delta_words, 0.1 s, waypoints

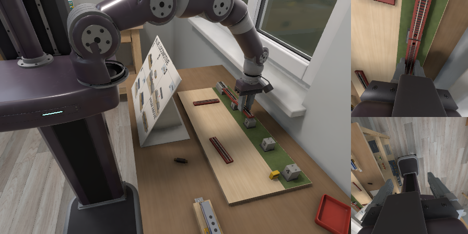R -369 191 150, 0 100 0, -97 0 -24, 94. L 290 512 689, 2 100 -4, 97 -1 25, 25. Base. Camera 576, 0 64 77, 100 -1 0

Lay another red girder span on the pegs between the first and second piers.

R right 0 L down 6 tipaway 0 close 10 B500500500
